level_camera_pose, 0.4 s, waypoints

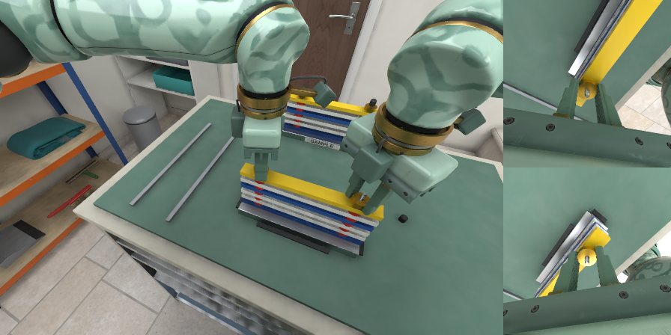R 173 278 198, 1 100 1, 46 1 -89, 25. L 18 279 266, 1 100 0, -8 0 -100, 25. Base. Head 8 46. Camera 425, 0 73 69, 100 0 0
R543570299501600501546501411025 L504570316501600500492500400025 B500500500 E500500

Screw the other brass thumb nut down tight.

R543570300501600500463501407016 L504570316500600500419500441016
